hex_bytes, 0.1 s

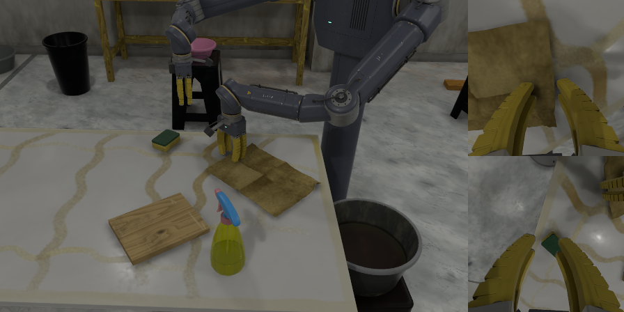R -175 744 1420, 0 100 0, 18 0 -98, 41. L -4 883 1264, 0 100 0, -69 0 73, 41. Camera 902, 0 57 82, 100 0 0

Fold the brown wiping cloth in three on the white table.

800800800800800800A2C80080182B800800800A31
